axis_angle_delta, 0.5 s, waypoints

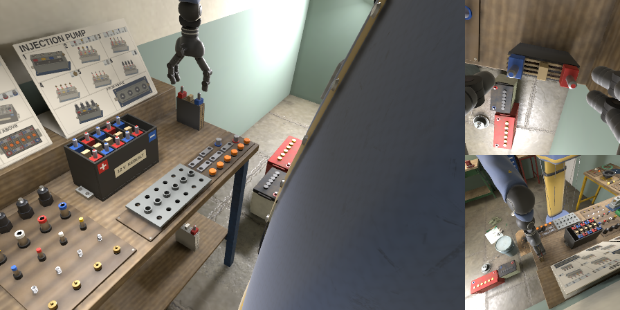R 739 -713 1015, -1 0 -100, 100 2 -1, 107, tips 0 -65 177, 15 64 178, -15 64 178. Base. Camera 133 282 1565, 29 -74 -61, -90 -43 9

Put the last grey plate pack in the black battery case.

position: -0.1 0.3 -3.6; rotation: -0.92 -0.31 -0.23 0.3; gripper: 10.7; thumb: 0.0 -0.1 0.0; index: 0.0 0.0 0.0; middle: 0.0 0.0 0.0
base: 0.0 0.0 0.0
